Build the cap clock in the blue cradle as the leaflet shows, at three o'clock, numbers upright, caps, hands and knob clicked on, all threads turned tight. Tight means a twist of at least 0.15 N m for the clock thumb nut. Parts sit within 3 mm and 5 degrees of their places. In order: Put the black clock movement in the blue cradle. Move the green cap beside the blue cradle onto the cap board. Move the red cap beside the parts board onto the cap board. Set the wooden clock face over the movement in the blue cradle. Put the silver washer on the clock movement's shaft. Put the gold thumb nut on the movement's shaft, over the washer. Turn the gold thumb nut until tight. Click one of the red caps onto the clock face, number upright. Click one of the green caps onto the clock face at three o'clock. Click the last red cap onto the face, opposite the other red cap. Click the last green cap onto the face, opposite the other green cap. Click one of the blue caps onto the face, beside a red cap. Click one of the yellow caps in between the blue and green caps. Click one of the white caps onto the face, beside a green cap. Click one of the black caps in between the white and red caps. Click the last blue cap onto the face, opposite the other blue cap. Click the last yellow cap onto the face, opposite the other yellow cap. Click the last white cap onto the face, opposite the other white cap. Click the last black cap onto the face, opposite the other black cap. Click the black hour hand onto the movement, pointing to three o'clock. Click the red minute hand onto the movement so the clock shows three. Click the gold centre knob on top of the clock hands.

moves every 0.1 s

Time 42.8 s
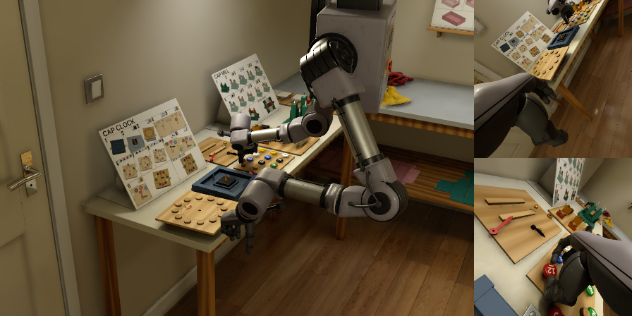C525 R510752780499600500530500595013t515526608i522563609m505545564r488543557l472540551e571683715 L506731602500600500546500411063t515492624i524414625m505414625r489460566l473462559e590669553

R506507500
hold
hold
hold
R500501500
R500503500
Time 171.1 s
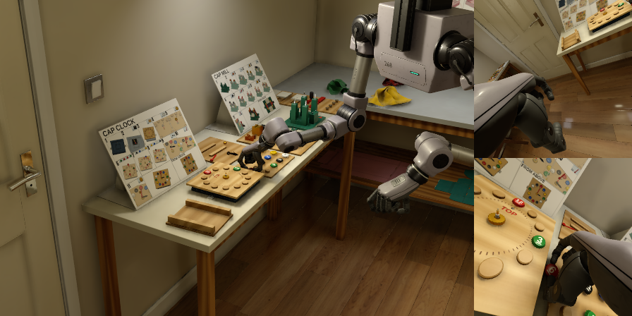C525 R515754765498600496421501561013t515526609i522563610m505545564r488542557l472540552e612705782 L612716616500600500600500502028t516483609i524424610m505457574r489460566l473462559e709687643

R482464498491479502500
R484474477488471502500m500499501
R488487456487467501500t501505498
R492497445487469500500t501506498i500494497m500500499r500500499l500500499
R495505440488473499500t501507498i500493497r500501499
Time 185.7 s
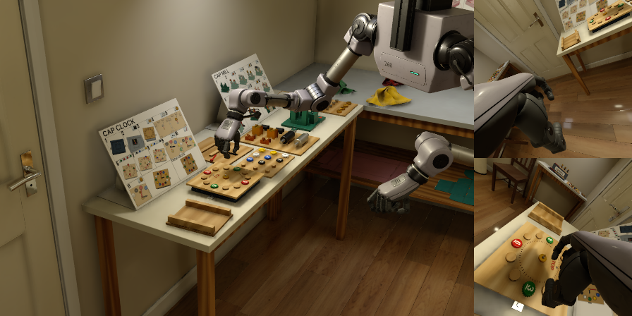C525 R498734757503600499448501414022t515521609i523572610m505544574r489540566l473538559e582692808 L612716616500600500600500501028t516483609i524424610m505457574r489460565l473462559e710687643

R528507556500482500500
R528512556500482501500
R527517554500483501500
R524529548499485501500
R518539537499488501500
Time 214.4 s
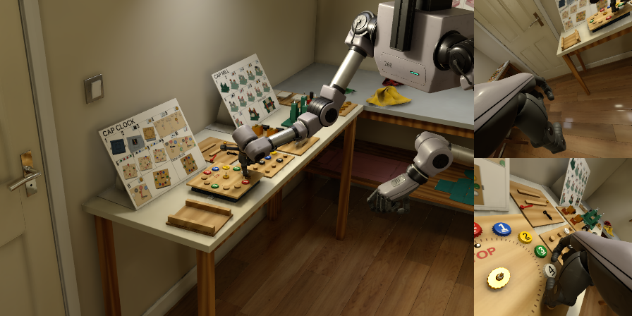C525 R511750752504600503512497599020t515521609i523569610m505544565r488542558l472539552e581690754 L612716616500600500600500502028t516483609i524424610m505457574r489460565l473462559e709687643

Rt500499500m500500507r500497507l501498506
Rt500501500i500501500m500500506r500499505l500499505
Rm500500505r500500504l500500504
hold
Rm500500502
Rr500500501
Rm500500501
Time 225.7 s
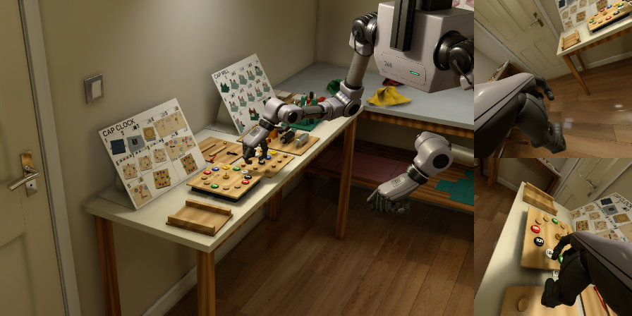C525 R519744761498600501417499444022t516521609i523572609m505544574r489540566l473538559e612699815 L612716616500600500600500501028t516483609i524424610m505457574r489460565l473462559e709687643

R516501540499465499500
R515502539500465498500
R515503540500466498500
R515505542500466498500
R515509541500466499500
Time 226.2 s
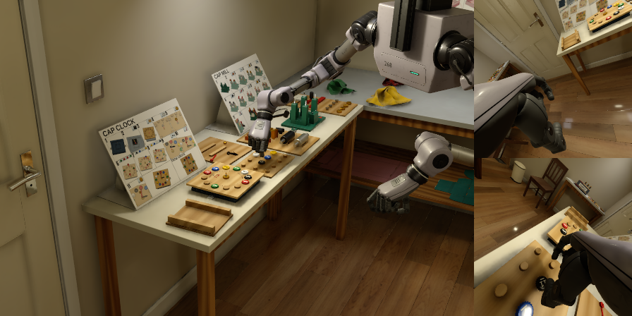C525 R529746784499600501473500404023t516520609i523573609m505544574r489540566l473538559e599672848 L612716616500600500600500501028t516483609i524424610m505457574r489460566l473462559e709687643

R514515539500466499500
R511516531499473499500
R506512516499486499500
R501506505
R500503501
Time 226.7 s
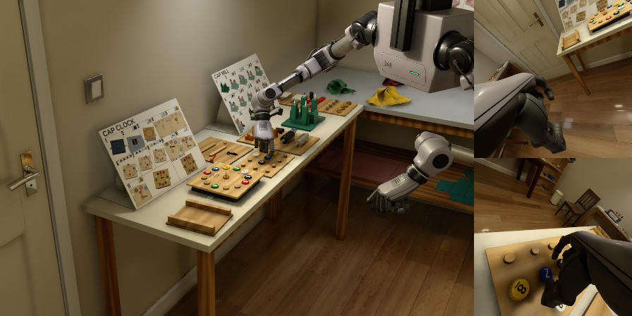C525 R533752796500600500510500400023t516520609i523573609m505544574r489540566l473538559e594667850 L612716616500600500600500502028t516483609i524424610m505457574r489460565l473462559e709687643

hold
hold
hold
R500504500
R500508500
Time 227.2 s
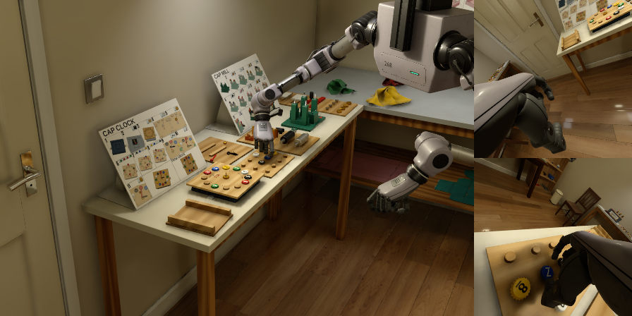C525 R533753796500600500510500400023t516520609i523573609m505544574r489540566l473538559e594668849 L611716616500600500600500502028t516483609i524424610m505457574r489460566l473462559e709687643

R500511499
R500510500t500502500i500498500
R500506500t500506500i500495500
Rt500505500
Ri500495500
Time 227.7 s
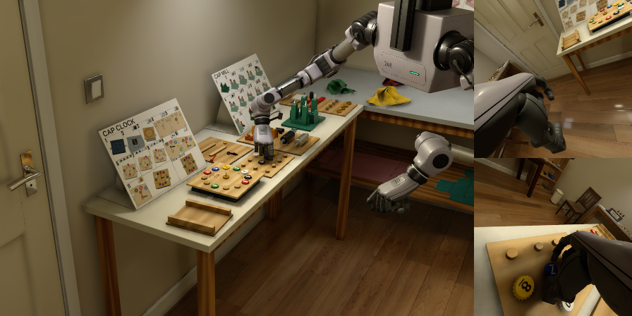C525 R533756796500600500510500400017t516525609i523569609m505544574r489540566l473538559e595672846 L612716616500600500600500502028t516483609i524424610m505457574r489460565l473462559e709687643

Ri500495500
Ri500495500
Rt500501500i500495500
Rt500500499i500499499
Rt500503498i500498498m500500498r500500498l500500499
Rm500500497r500500497l500500497
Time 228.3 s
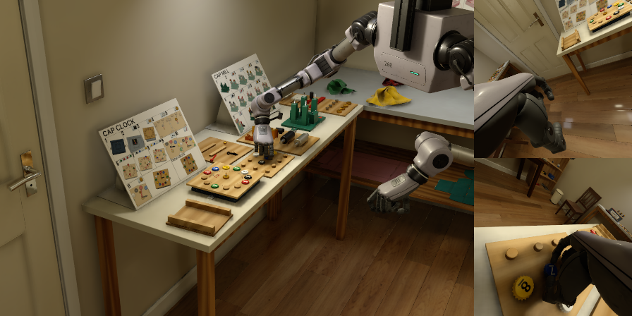C525 R533756796500600500510500400014t516525608i522564609m505544573r489540565l473538559e595672846 L612716616500600500600500502028t516483609i524424610m505457574r489460566l473462559e709687643

Rt500505499i499496499m500500497
Ri499495499m500500497r500500497
Rt501505499i500494498m500500497r500500497l500500498
Rm500500497l500500498
Rt501506498i500494497m500500497r500500497l500500498
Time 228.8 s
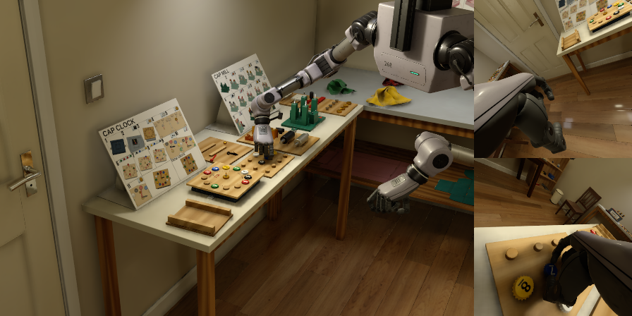C525 R533756796500600500510500400013t516526608i522564609m505544568r489540560l473538555e595672846 L612716616500600500600500502028t516483609i524424610m505457574r489460565l473462559e709687643

Rt501507498i500493497m500500497l500501498
Ri500492497m500500497r500501497l500501498
R500500500i500493497m500500497l500501498
R500497499i500492497r500501498l500501498
R497486493500499500500i500493497m500501498r500501499
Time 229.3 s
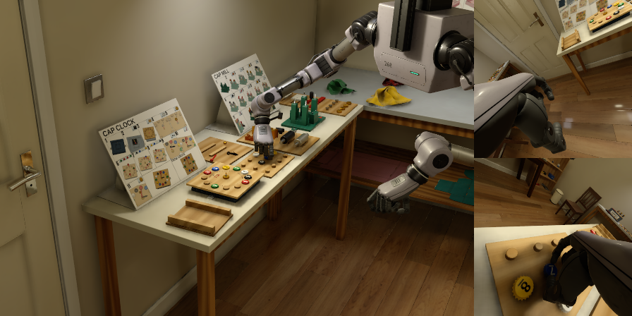C525 R533756796500600500510500400013t516526609i522564610m505544564r488541557l472539552e595672847 L612716616500600500600500502028t516483609i524424610m505457574r489460566l473462559e709687643

R493474484500497500500t501504498i500496498r500501499l500501499
R486473468500495500500m500501500r500501500
R480479454500493500500m500500501r500500501l500500501
R478487445500493499500t500504499i500495498m500499502
R476490443500492500500
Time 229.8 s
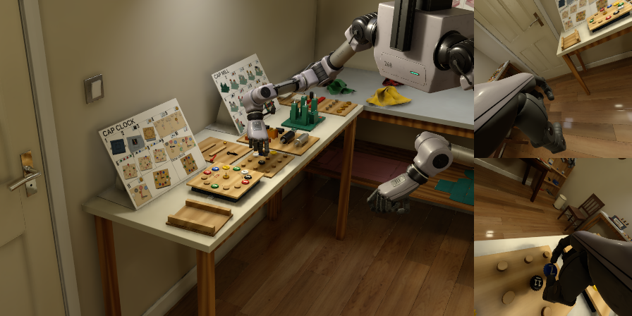C525 R527745781500600500518500402013t516526608i522564610m505545563r488542557l472540552e590682834 L612716616500600500600500502028t516483609i524424610m505457574r489460566l473462559e709687643

R476494444500492500500
R477496445500492500500m500501499r500500499l500500499
R476497443500492500500
R476499444501492500500t501505498
R476501443501492501500t501506498i500494497
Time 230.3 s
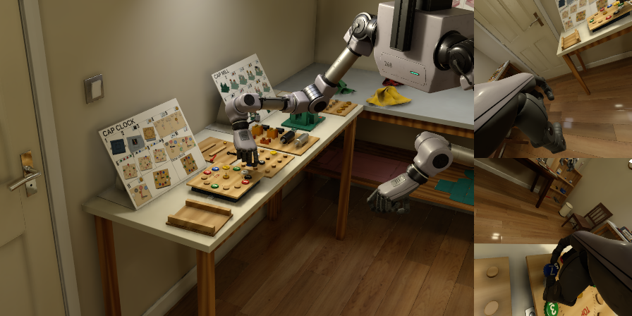C525 R513743748501600500533499406014t515526609i522564610m505545564r488542556l472540551e577693795 L612716616500600499600500502028t516483609i524424610m505457574r489460565l473462559e709687644

R477503443500492501500t501507498i499493497r500501500
R479508449500493501500t501508497m500500499
R480512454501494501500t501509497i499492496
R487511468501495501500
R494508486t501510497i499491496
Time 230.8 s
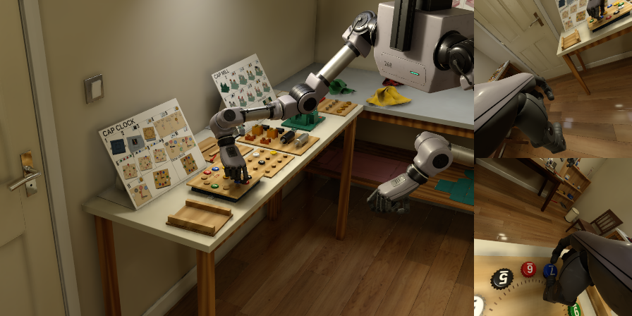C525 R503746722501600500545500411014t515526609i522564610m505545563r488543556l472540551e563680765 L611716616500600499600500502028t516483609i524424610m505457574r489460566l473462559e709687644

R499506500
Rt501508497i499492497r500500499
Rt501505498i499495498
R500500500m500500501r500499501
Rm500499502l500500501
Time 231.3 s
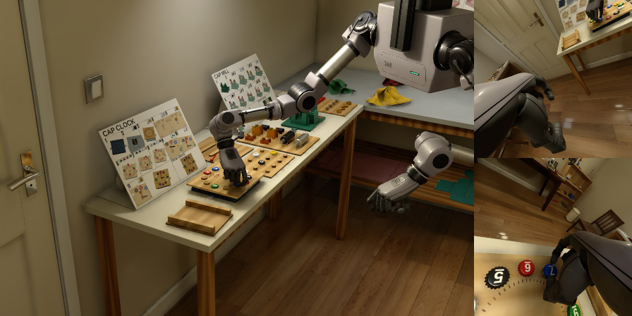C525 R502748722500600500545500411013t515526609i522564610m505545563r488543555l472540551e563679764 L612716616500600500600500502028t516483609i524424610m505457574r489460565l473462559e709687643

R500502500
R500503500501499499500r500500501
R501504500
R500505500501499500500
R501507500
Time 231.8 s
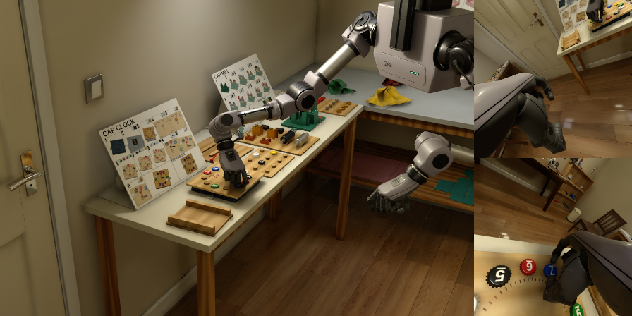C525 R503750723501600502546501411013t515526609i522564610m505544565r488542557l472540552e561678762 L612716616500600500600500502028t516483609i524424610m505457574r489460565l473462559e709687643

R500506500
R500506500
R501508500t501506498i499493497
R501509501t501507498m500501499r500500499l500500499
R501500500t500508499i499491497
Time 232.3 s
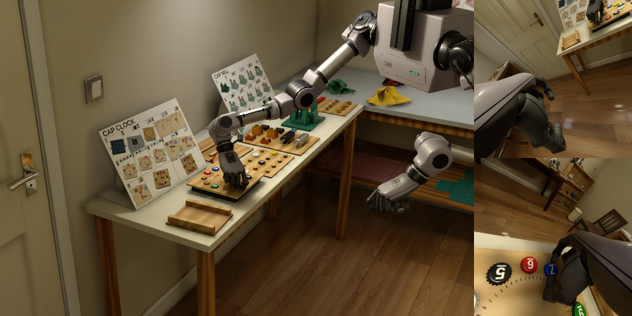C525 R502751722500600502546501411013t516526608i522564609m505544565r488542557l472540552e560676761 L611716616500600500600500501028t516483609i524424610m505457574r489460565l473462559e709687643

Rt500508498
Rm500500499r500501499
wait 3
Rt500506498i499494498
Rt500501500i500499500
Rt500499500i500501500
hold
Rt500498500i500502500
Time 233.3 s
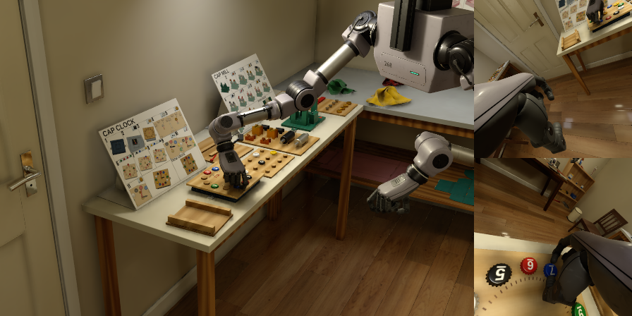C525 R503751722500600502546501411015t516525608i522564610m505545563r488543556l472540551e561677762 L612716616500600500600500502028t516483609i524424610m505457574r489460565l473462559e709687643

Rt500498500i500502500
Rt500495501i500504500
Rt500496500i501506500m500499504r500498504l500499503
Rt500498500m500500506r500497506l500499504
Rt500501500m500500506r500497507l500499505
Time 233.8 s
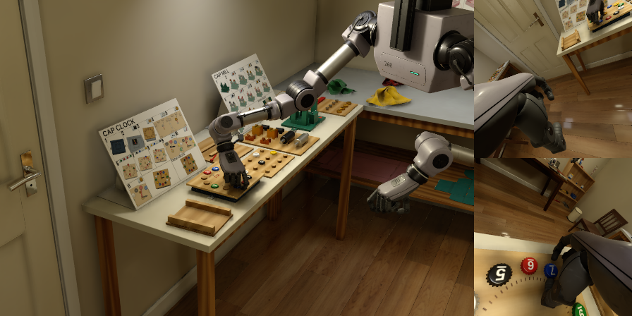C525 R503751722500600502546501411022t516520608i523571610m505544567r489541561l473539554e561677762 L612716616500600500600500502028t516483609i524424610m505457574r489460565l473462559e709687643

Rm500500506r500499505l500499505
Rm500499505r500500504l500499504
Rm500499504
hold
Rm500500501r500500501
hold
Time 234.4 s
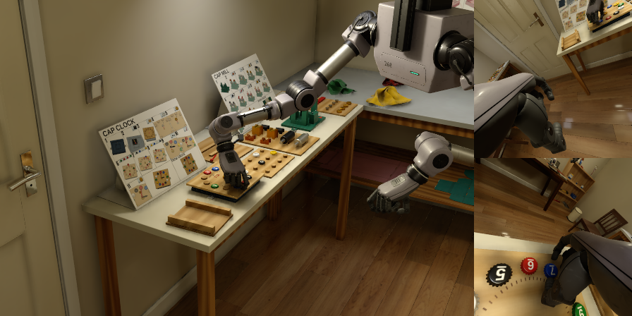C525 R503751722500600502546501411021t516522609i523571610m505544574r489540566l473538559e561677762 L612716616500600500600500502028t516483609i524424610m505457574r489460565l473462559e709687643

R499495502
R495482506
R495473515t500499500
R503475535500499500500
R514484553i500501500
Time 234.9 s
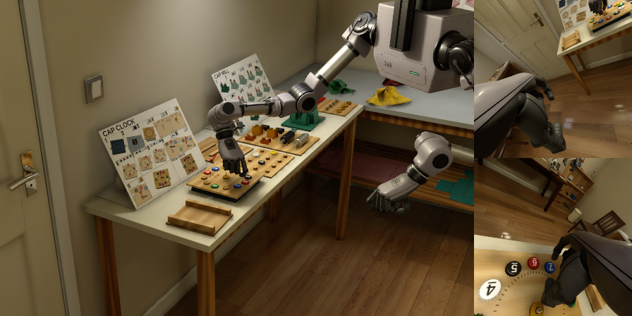C525 R502741733500600502547502412022t516521609i523572610m505544574r489540566l473538559e564682770 L611716616500600500600500501028t516483609i524424610m505457574r489460565l473462559e709687643

R522492560499499499500
R524496561499499499500
R525499559499499499500
R526501559499498499500
R527503558
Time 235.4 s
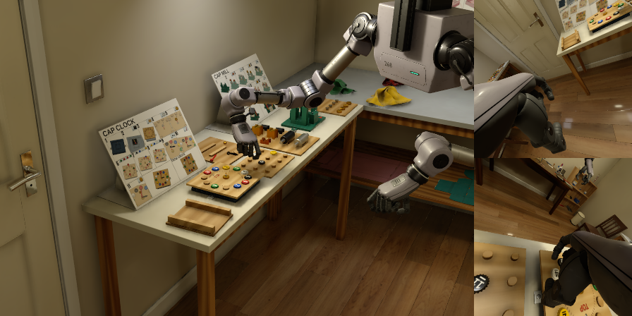C525 R515739764500600501549501413022t516521609i523572610m505544574r489540566l473538559e575689804 L612716616500600500600500501028t516483609i524424610m505457574r489460565l473462559e710687643

R528505559
R529506558500499499500
R529508557
R530511555499499499500
R531515553
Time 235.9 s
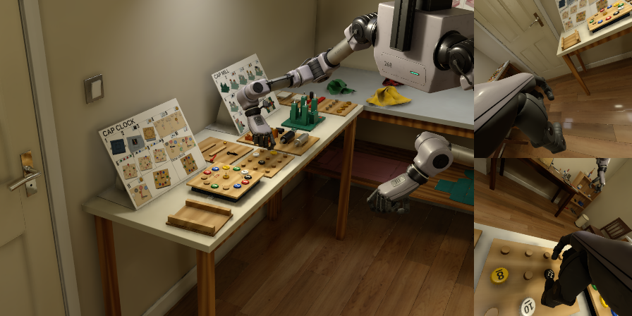C525 R529743791500600501550501414022t516521609i523572610m505544574r489540566l473538559e586675839 L612716616500600500600500501028t516483609i524424610m505457574r489460566l473462559e710687643

R532521549
R529523540
R518517523
R506509506
R500503499500499500500
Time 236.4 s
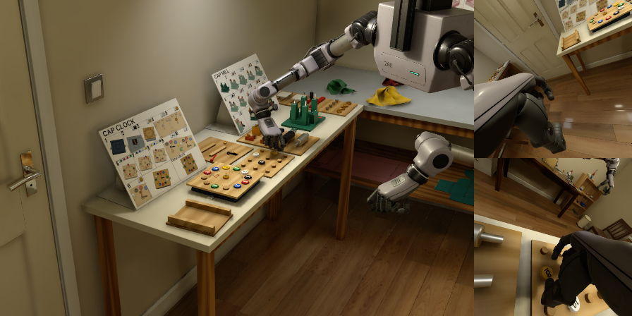C525 R540752808500600500550500414022t516521609i523572610m505544574r489540566l473538559e591665850 L612716616500600500600500502028t516483609i524424610m505457574r489460565l473462559e709687643

hold
R500500500500500500500
hold
R500501500
R500505500
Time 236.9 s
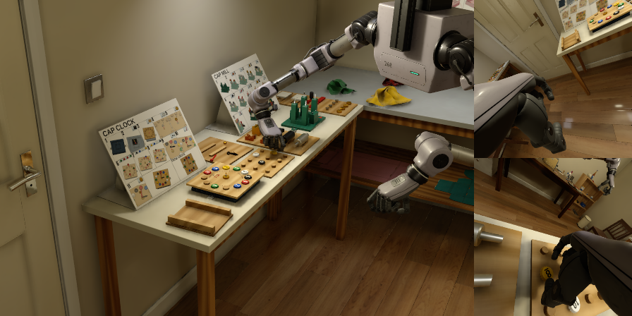C525 R540752808500600500551500414022t516521609i523572610m505544574r489540566l473538559e592666850 L612716616500600500600500502028t516483609i524424610m505457574r489460565l473462559e709687643

R499508500
R500510500
R500509500t500503500i500497500
R500505500t500505500i500495500
Ri500495500
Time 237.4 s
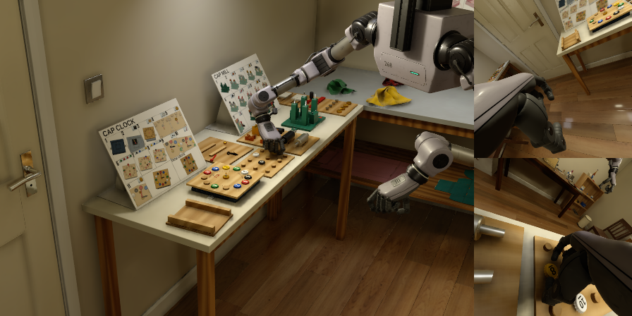C525 R540756808500600500551500414017t516524609i523569610m505544574r489540566l473538559e593670847 L612716616500600500600500502028t516483609i524424610m505457574r489460566l473462559e709687643

Ri500495500
Ri500495500
Rt500501500i500495500
Rt500499499i500499499
Rt500501498i500497498m500500499r500500499
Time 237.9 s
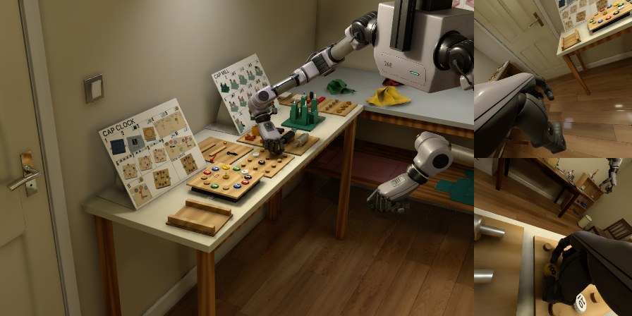C525 R540756808500600500551500414014t516525609i522564610m505544574r489540566l473538559e593670847 L612716616500600500600500502028t516483609i524424610m505457574r489460566l473462559e709687643

Rt500503498i500497498m500500497r500500497l500500498
Rt500504499i500496499
Rt500504499m500500497r500500497l500500497
Rt500505499i499495498m500500497r500500497
Rt501506499i500493498m500500497l500500498
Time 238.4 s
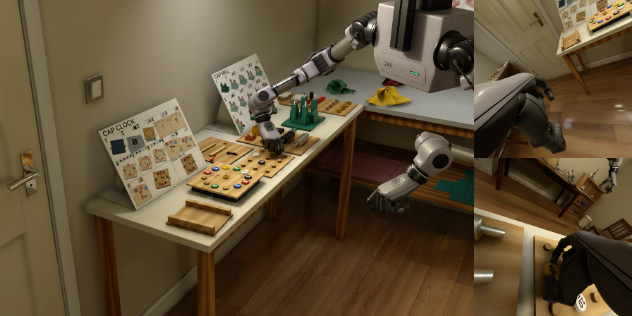C525 R540756808500600500551500414013t515526608i522564610m505544569r489540561l473538556e593670847 L612716616500600500600500502028t516483609i524424610m505457574r489460565l473462559e709687643

Rt501506498m500500497r500501497l500501498
Rt501507498i499492497m500500497
hold
Rt501509497i499491495m500500497r500501498l500501498
hold
R498496497
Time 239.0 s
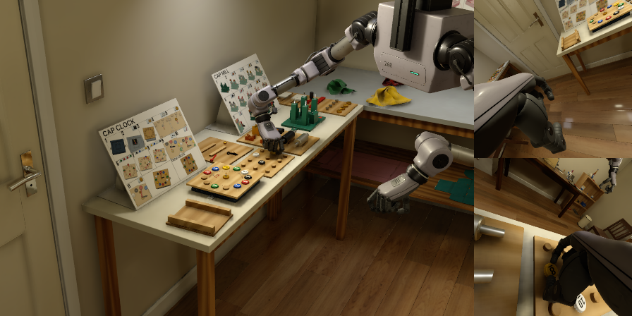C525 R540756808500600500551500414013t516526608i522563610m505544565r488542558l473539553e593670847 L612716616500600500600500502028t516483609i524424610m505457574r489460565l473462559e709687643

R493484491i499491496m500501498r500501498l500501498
R486474481500501500500
R478472468500503500500
R473477457500505500500
R470482451500506500500
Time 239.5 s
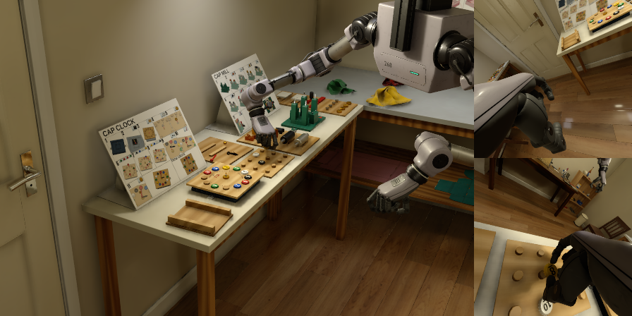C525 R532745795500600500547500412013t515526609i522563610m505545563r488543556l472540551e588672843 L612716616500600500600500502028t516483609i524424610m505457574r489460566l473462559e709687643

R470485449500506500500
R470489449500506500500
R470491449500506501500
R470493448500507501500
R470494447500508500500
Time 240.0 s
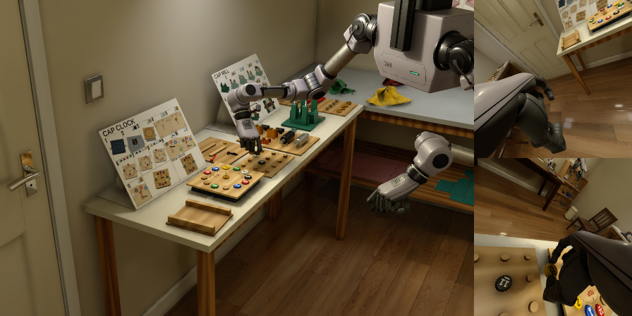C525 R516739768500600500537500407013t515526609i522563610m505545563r488543556l472540551e579687816 L612716616500600500600500502028t516483609i524424610m505457574r489460565l473462559e709687643

R470496447500508500500
R471498447500507501500
R471500447500508501500
R471502447500508501500
R472505447501508501500
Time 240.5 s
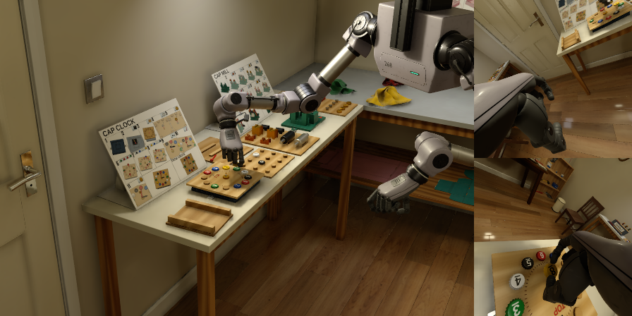C525 R502738742501600499524499403013t515526609i522563610m505545563r488543556l472540551e568687783 L612716616500600499600500502028t516483609i524424610m505457574r489460565l473462559e709687643

R475510450501509501500
R482520458500509501500
R490526471500508501500
R496521487
R498511497
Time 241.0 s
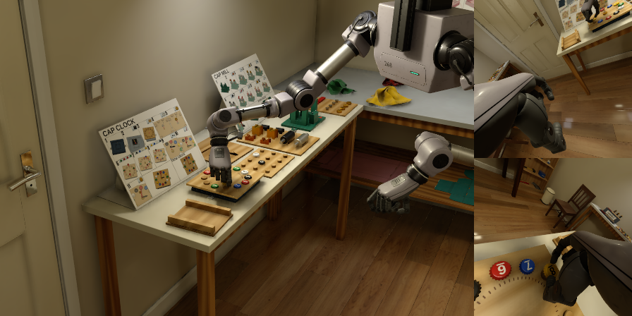C525 R492747719502600500510500400013t515526609i522563610m505545563r488543556l472540551e560677763 L612716616500600500600500502028t516483609i524424610m505457574r489460565l473462559e709687643

R499505502
hold
hold
R499500501500500501500
hold
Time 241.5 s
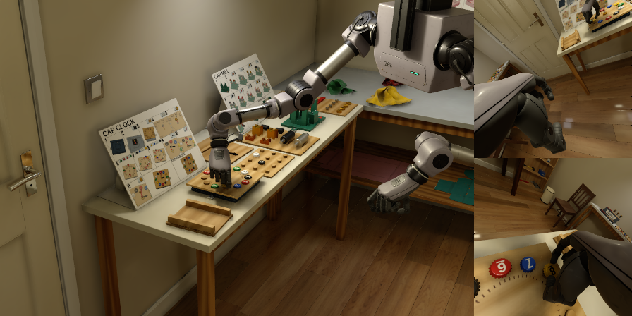C525 R492748720500600500510500400013t515526609i522563610m505545563r488543556l472540551e560677764 L612716616500600500600500502028t516483609i524424610m505457574r489460565l473462559e709687643

R500500500
R501501500501501500500
R501502499505501499500
R501504499507501499500
R500504498
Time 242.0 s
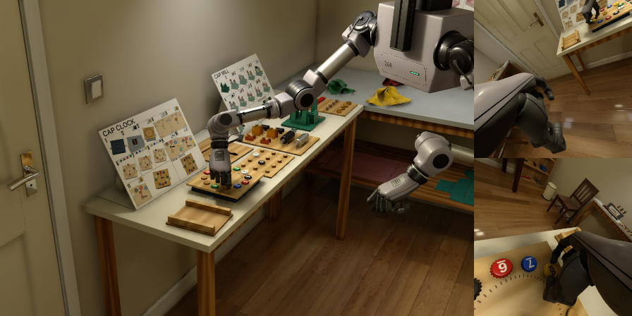C525 R492749720501600506509505401013t515526609i522563610m505545563r488543556l472540551e560676761 L612716616500600500600500502028t516483609i524424610m505457574r489460565l473462559e709687643

R501506500
R501507501501500500500
R499506500
R500507500
R501509501
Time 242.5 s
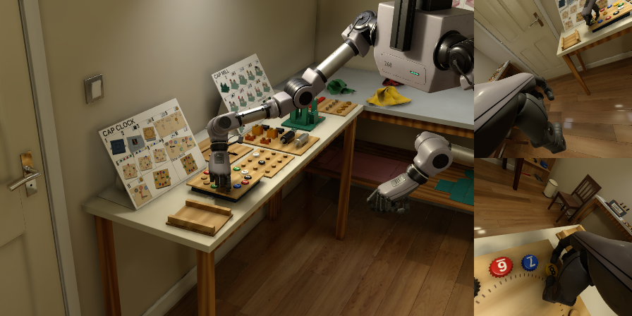C525 R492751720501600507508507401013t516526608i522563609m505545563r488543556l472540551e559674760 L611716616500600500600500501028t516483609i524424610m505457574r489460565l473462559e709687643

R501500500
hold
hold
hold
hold
hold
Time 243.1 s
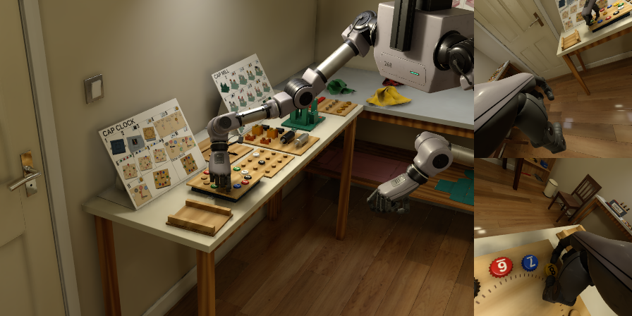C525 R492751720501600507508507401013t516526609i522563610m505545563r488543556l472540551e559674760 L612716616500600500600500502028t516483609i524424610m505457574r489460565l473462559e709687643

R501501501t500508497i499492496
Rt500504499i500496499
Rt500499500i500500501
Ri500501500
hold
Rt500498500i500502499
Rt500497500i500502500
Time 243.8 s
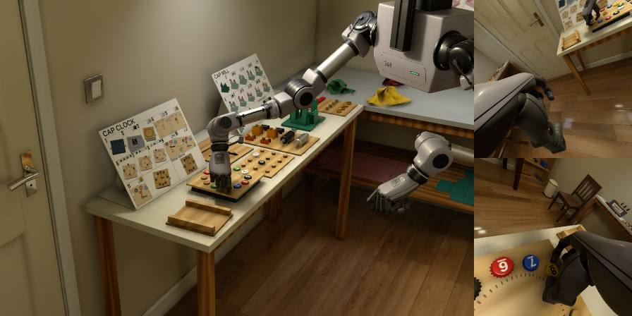C525 R492751720501600507508507401016t516524608i523565610m505545563r488543556l472540551e559675760 L612716616500600500600500502028t516483609i524424610m505457574r489460566l473462559e709687643

Rt500495500i501507500m500500502r500499502l500499501
Rt500497500m500499506r500499505l500499504
Rt500499500m500498507r500497506l501497505
Rt500501500i500501500m500499507r500498506l501498506
Rm500500506r500499505
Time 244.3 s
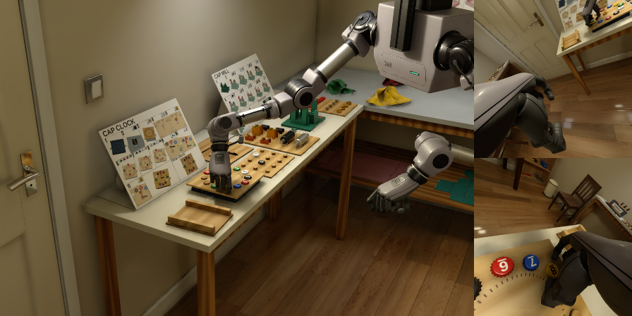C525 R492751720501600507508507401021t516521608i523571610m505543571r489540563l473537557e559675760 L612716616500600500600500502028t516483609i524424610m505457574r489460565l473462559e709687643

Rl500500503
Rr500500502
hold
Rl500500501
R500499500
R501491505500502500500
R504480512500505500500
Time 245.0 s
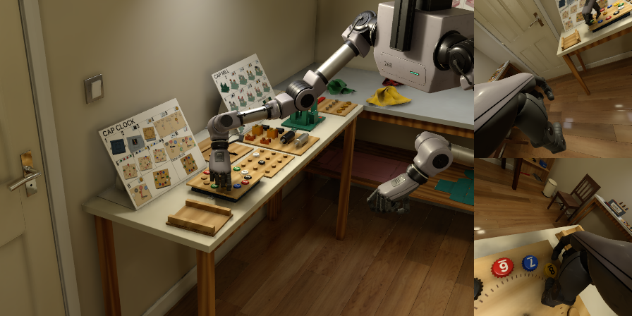C525 R492748721501600507506507400021t516522608i523571610m505543574r489540566l473537560e561676761 L611716616500600500600500501028t516483609i524424610m505457574r489460566l473462559e709687643

R509477525499511500500
R514482539499517500500
R517488549499521499500t500499500i500501500
R519491554498523500500
R520494556498525500500
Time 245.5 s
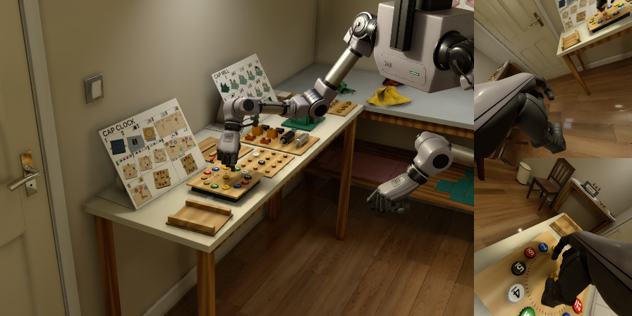C525 R500740744502600505472505404022t516521608i523572610m505543574r489540566l473537560e577694787 L611716616500600500600500501028t516483609i524424610m505457574r489460565l473462559e710687643

R521497557498525500500
R521499557499525500500
R521501557499525501500
R520503557499525501500
R520504556499525501500
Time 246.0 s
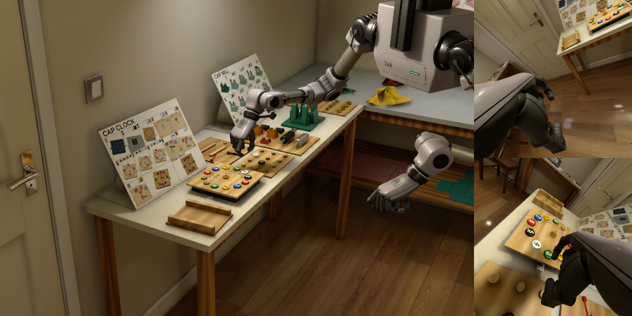C525 R511740774502600502432503427022t516521608i523572610m505543574r489540566l473537560e596690826 L612716616500600500600500501028t516483609i524424610m505457574r489460565l473462559e710687643

R520506556499525501500
R521510556499525501500
R519515552499523501500
R517523546499520501500
R514527536500516501500
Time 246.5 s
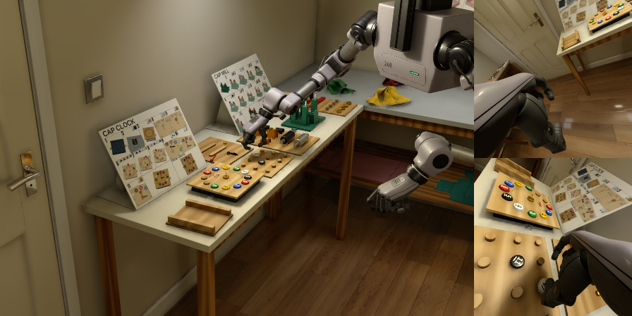C525 R520746799501600500410501457022t516521608i523572610m505543574r489540566l473537560e608673850 L612716616500600500600500501028t516483609i524424610m505457574r489460565l473462559e710687643

R509520520500509501500
R502509505
R499503500
R499501500
hold
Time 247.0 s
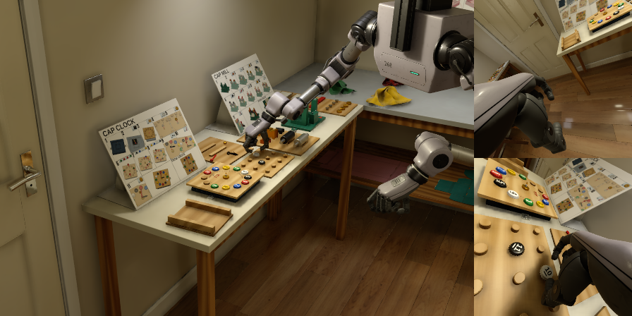C525 R522752804500600500406500465022t516521608i523572610m505543574r489540566l473537560e611674849 L612716616500600500600500502028t516483609i524424610m505457574r489460566l473462559e709687643

hold
R500503500
R500507500
R500510499
R499510499t500502500i500498500
R500506500t500505500i500495500
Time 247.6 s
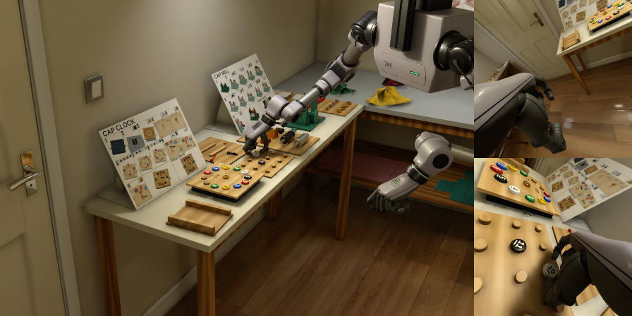C525 R521756804500600500406500465022t516521608i523572610m505543574r489540566l473537560e613678846 L612716616500600500600500502028t516483609i524424610m505457574r489460566l473462559e709687643

R500502500t500505500
Ri500495500
Ri500495500
Ri500495500
Rt500498500i500499500
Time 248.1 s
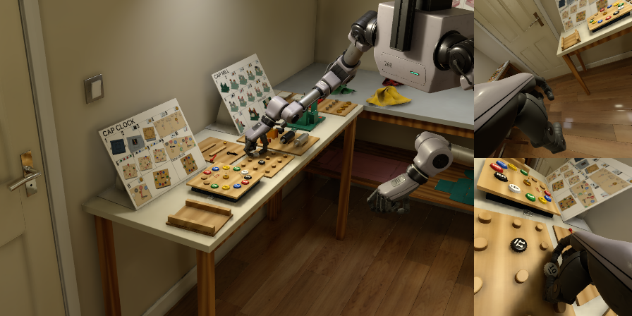C525 R521756804500600500406500465014t516526609i522565610m505543574r489540566l473537560e613678846 L612716616500600500600500502028t516483609i524424610m505457574r489460565l473462559e709687643

Rt500501499i500498498l500500499
Rt500503499i500497498m500500498r500500498l500500498
Rt500504499i499495498m500500497r500500497l500500497
Rm500500497
Rt501504499m500500497r500501497l500501498
